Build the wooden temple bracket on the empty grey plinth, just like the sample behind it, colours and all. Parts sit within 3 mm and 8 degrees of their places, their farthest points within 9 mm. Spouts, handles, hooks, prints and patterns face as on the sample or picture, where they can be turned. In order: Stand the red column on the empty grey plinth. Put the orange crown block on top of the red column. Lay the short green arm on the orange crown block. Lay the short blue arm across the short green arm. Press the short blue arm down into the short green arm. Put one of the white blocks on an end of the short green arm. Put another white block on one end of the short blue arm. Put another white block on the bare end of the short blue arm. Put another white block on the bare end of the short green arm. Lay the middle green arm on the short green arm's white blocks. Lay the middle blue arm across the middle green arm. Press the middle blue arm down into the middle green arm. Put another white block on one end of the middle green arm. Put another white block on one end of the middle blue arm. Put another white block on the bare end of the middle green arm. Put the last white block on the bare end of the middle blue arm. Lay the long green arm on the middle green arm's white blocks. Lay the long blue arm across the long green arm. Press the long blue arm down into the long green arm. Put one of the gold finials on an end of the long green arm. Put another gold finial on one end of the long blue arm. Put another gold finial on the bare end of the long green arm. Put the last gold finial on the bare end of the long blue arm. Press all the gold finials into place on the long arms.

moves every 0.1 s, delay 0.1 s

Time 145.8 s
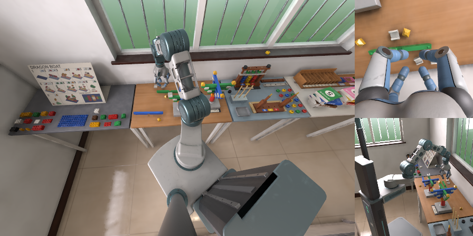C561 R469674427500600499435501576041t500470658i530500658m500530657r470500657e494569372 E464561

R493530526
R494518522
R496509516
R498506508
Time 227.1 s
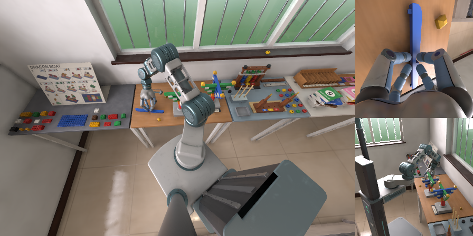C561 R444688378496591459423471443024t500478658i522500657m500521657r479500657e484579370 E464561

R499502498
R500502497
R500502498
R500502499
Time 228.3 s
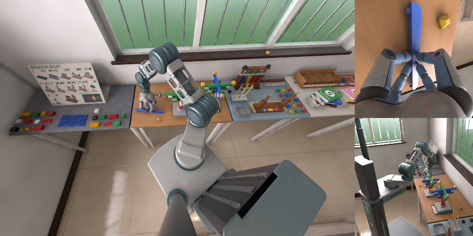C561 R444688375498598478423485438023t500478658i521500657m500521657r479500657e485572359 E464561

R500502496509500499500m500502501
hold
hold
Rm500503501
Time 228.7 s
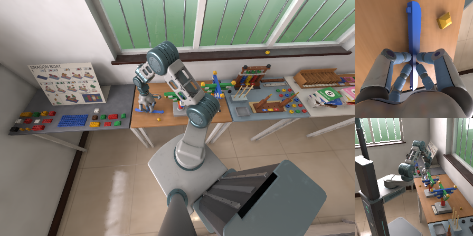C561 R444688374498599486423490437023t500478658i521500657m500521657r479500657e484570355 E464561

hold
R500503500502500499500
R500502499506500499500m500502501
R500502497510500499500i501500501
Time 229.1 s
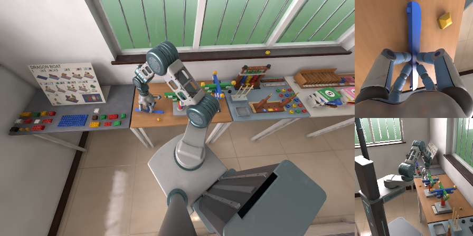C561 R444688374499599489423492437025t500478658i522500657m500522658r479500657e484569354 E464561

R500501496512501499500
R500501496513501499500
R500501495513500498500m500499500
R500502495513500498500
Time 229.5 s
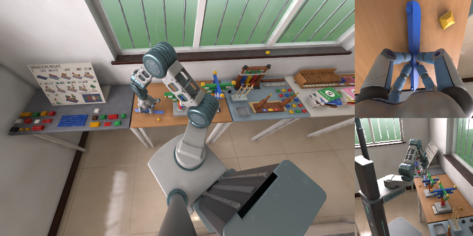C561 R444688373501600507422505437026t500478658i522500658m500523658r479500657e482566346 E464561

R500502494513500498500
R500500495513500499500i499500500m500499499
R500500495512499499500
R499500496510499499500
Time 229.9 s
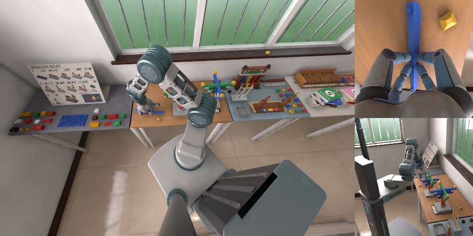C561 R444688371503597524423518439024t500478658i522500658m500522657r479500657e478565338 E464561

R499500496509500499500
R500501497506500499500
hold
R500500500501500500500
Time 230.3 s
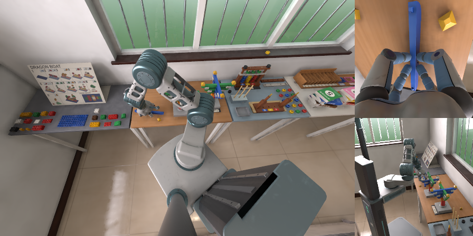C561 R444688370504594533423524440024t500478658i522500658m500522657r479500657e475566334 E464561

hold
hold
hold
hold
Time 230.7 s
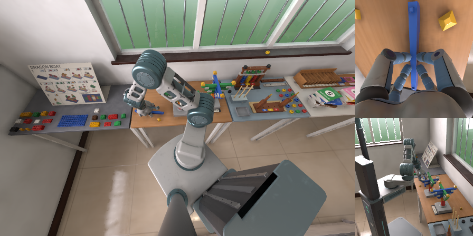C561 R444688370504594533423524441024t500478658i522500658m500522657r479500657e475566334 E464561

R500499499t500493500i507500499m500507500r493500500
R500498498t500492500i508500499m500508500r491500500
R500498496t500493500
R499498496i504500500r496500500
R499497497
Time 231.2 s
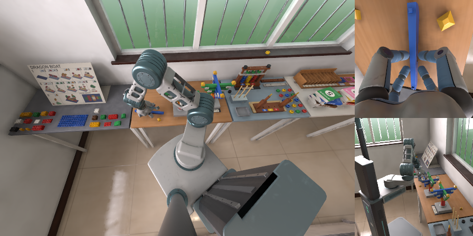C561 R444688369504594533423524441039t500471658i529500657m500529657r471500657e475565333 E464561

R500496498
R500494499
R500493500499500500500
R500494502494500500500
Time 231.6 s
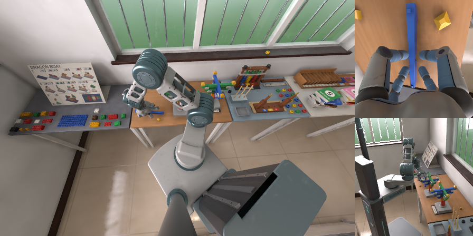C561 R443685368504594533423524441040t500470658i530500657m500530657r470500658e477563332 E464561

R501497503488501501500
R501498505485501502500
R500498505484500502500
R500498505484500502500
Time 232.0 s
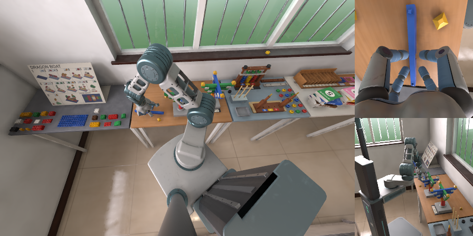C561 R444684369502599517422512438040t500470658i530500657m500530657r470500658e482562340 E464561

R500498505486500502500
R501498503491500501500
hold
hold
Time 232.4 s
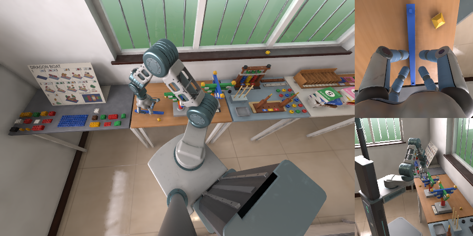C561 R444683370500600501422501437040t500470658i530500657m500530657r470500658e484563346 E464561

hold
R500490501
R500480501500499500500
R501478501
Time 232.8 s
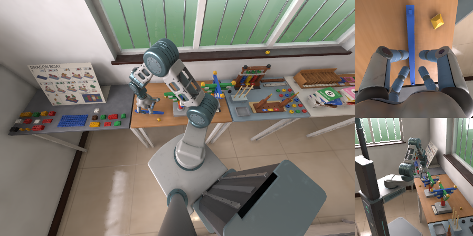C561 R444681370500600500422501437040t500470658i530500657m500530657r470500658e486561345 E464561

R501485502
R501499503
R501512503500499500500
R500518502
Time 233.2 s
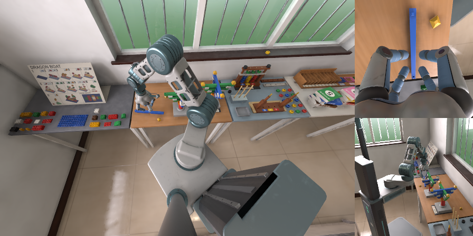C561 R444676371500600500423501436040t500470658i530500657m500530657r470500658e488560345 E464561

R500518500
R500514500
R500509500e497507502
R500505500e501506500
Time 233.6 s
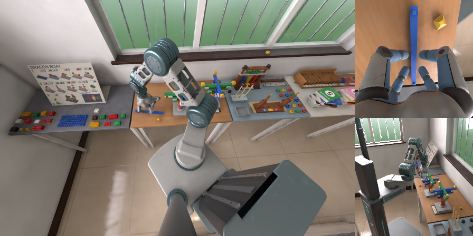C561 R444684371500600500424501436040t500470658i530500657m500530657r470500658e484564347 E464561

Re500502500
hold
hold
R500505500
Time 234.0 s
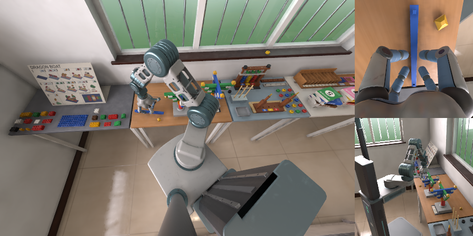C561 R444685371500600500424501435040t500470658i530500657m500530657r470500658e484564347 E464561

R500510500499500500500
R499512500
R499510500
R500508500
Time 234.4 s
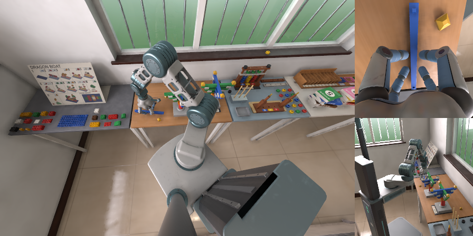C561 R444688371500600499424500436040t500470658i530500657m500530657r470500658e482567348 E464561

R500506500
hold
hold
R500500500
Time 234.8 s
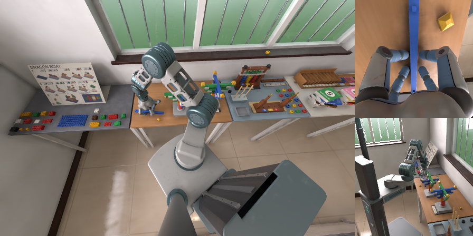C561 R444690371500600500424500436040t500470658i530500657m500530657r470500658e481568349 E464561

hold
Rt500506500i495500500m500495500r506500500
Rt500503499i497500499m500497499r504500499
Rt500510496i486500494m500486494r515500494
Rt500505500i496500500m500496500r505500500
